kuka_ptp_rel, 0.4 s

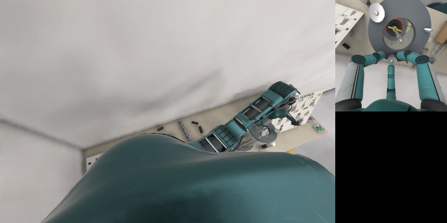R joints 75 43 76 -19 -84 -154, 188 -557 1103, 0 0 -100, 27 96 0, 33, tips 0 -25 152, 21 12 152, -22 13 152. Torso joints 825. Base. Head -20 62. Camera 90 -23 1700, 44 -16 -88, -34 -94 0

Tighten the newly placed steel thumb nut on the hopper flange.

PTP_REL {A1 0.04, A2 0.02, A3 -0.03, A4 0.00, A5 0.08, A6 -0.10}
GRIP(27.1)
SET_thumb({thumb_x 0.0, thumb_y 3.8, thumb_z -0.5})
SET_index({index_x -2.7, index_y -1.4, index_z 0.4})
SET_middle({middle_x 2.7, middle_y -2.3, middle_z 0.0})
